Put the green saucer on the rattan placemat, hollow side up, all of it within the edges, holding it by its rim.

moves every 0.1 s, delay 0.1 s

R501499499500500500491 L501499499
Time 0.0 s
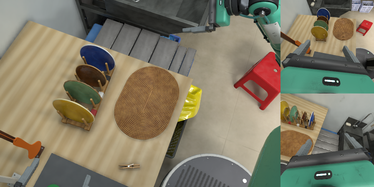C567 R538651382418551526506463593110e642694366 L459649266510562578593521471110e470661144

R493502495499501500500
R481505488498504500487
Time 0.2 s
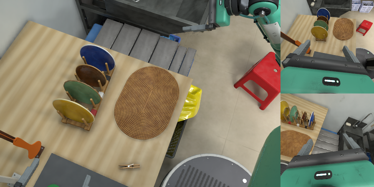C567 R537651382418551526506463593101e642694366 L459649266510562578593521471110e470661144

R470508482497506499500
R464510476495506499487
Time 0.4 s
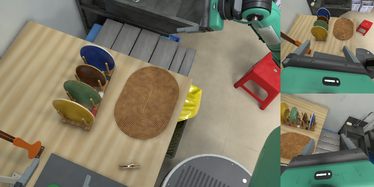C567 R532653379420552528510465593088e639694368 L459649266510562578593521471110e470661144

R462510472495507499500e450504508
R462509469495508500487e441509501
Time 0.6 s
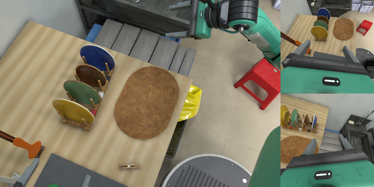C567 R523655374422554530514468594075e631693371 L459649266510562578593521471110e470661144

R463509467495507500500e442507498
R464509466494507499487e449496504
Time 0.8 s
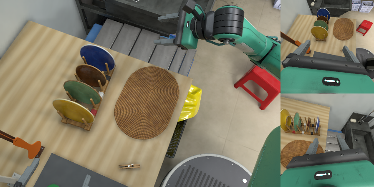C567 R514658367424556533520472594062e618695371 L459649266511562578593521471110e470661144

R466508465494507499500e454484511
R467509464495507499487e454481511
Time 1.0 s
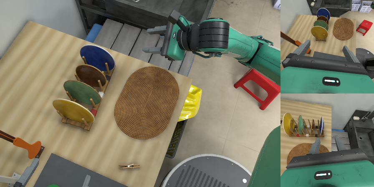C567 R506660360426558535525476594049e607694372 L459649266511562578593521471110e470661144

R467510463495507499500e452481506
R468509462494507499500e451480502
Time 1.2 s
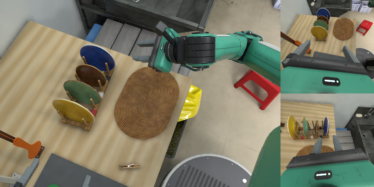C567 R499662352429560537531479593036e596690375 L459649266510562578593521471110e470661144

R469510462494507499500e451479499
R469511462494507499500e451478496
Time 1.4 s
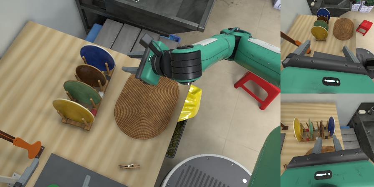C567 R491664343432562538536483592036e585686375 L459649266510562578593521471110e470660144

R470512464495507499500e455477495
R471514468495506499500e460476494
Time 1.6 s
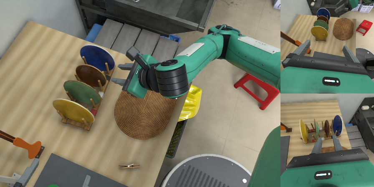C567 R484667335434564540541486590036e574681374 L459649266511562578593521471110e470661144

R475516476495505500500e471480496
R481517487496504500500e483486498
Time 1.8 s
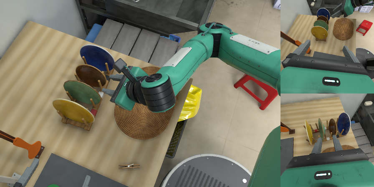C567 R478671329437566541546489588036e565676373 L459649266511562578593521471110e470661144

R489513495497503500500e492492499
hold
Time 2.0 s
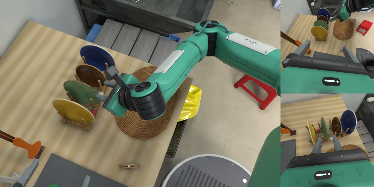C567 R474674327438567542549491587036e561672372 L459649266511562578593521471110e470661144

hold
hold
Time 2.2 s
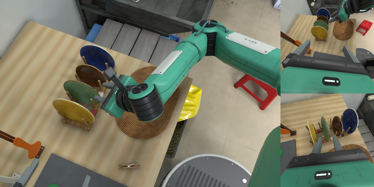C567 R473675327439567541549492587036e560671372 L459649266511562578593521471110e470660144

hold
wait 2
R502498501
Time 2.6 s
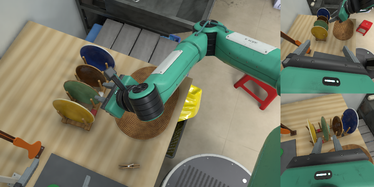C567 R473675327438567541549492587036e560671372 L459649266511562578593521471110e470661144

hold
hold
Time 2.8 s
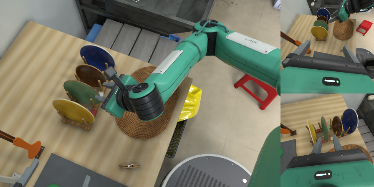C567 R473675327438567541549492587036e560671372 L459649266511562578593521471110e470661144

R500500501
R494507506e501494505
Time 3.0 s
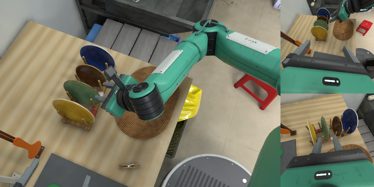C567 R473675327438567541549492587036e560671372 L459649266511562578593521471110e470661144

R488514512e503487510
R484518515e502482511
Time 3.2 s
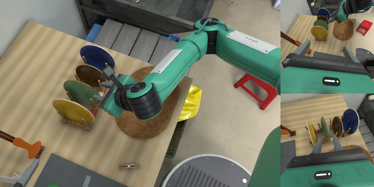C567 R471677328438567541549492587036e560670373 L459649266511562578593521471110e470661144

R483519515500500500500e500479511
R486516512e498482508
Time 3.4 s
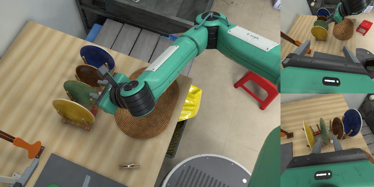C567 R467682332439567541549492587036e561666376 L459649266511562578593521471110e470661144

R490511508e499492503
R494507505e499498500
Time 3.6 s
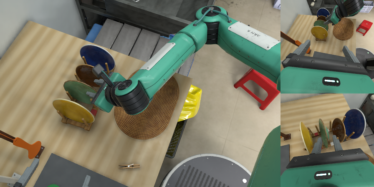C567 R464685334439567542549491586036e561662378 L459649266511562578593521471110e470661144

R497505503
R499502502
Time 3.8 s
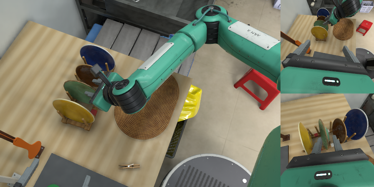C567 R462687335439567541549492587036e561662378 L459649266511562578593521471110e470661144

hold
hold
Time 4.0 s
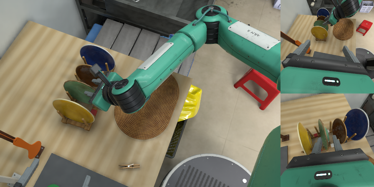C567 R462687336439567541549492587036e561662378 L459649266511562578593521471110e470661144

R501499500500500500464
R501499500
hold
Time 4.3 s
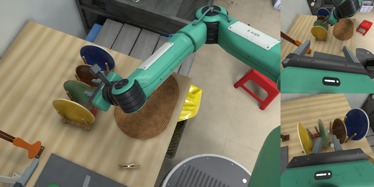C567 R462687336439567541549492587035e561662378 L459649266511562578593521471110e470661144

hold
hold
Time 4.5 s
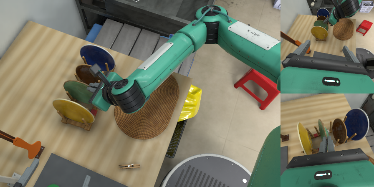C567 R462687336439567541549491587004e561662378 L459649266511562578593521471110e470661144

hold
R502487500
R502474501
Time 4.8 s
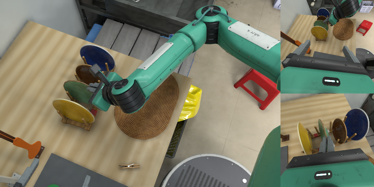C567 R462687336439567541549492587004e561662378 L459649266511562578593521471110e470661144

R502461502
R502453503
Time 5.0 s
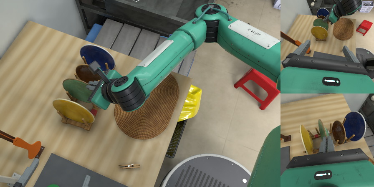C567 R462682336439568541549491587004e560660378 L459649266511562578593521471110e470661144

R502452502e491473503
R501458502e493465506
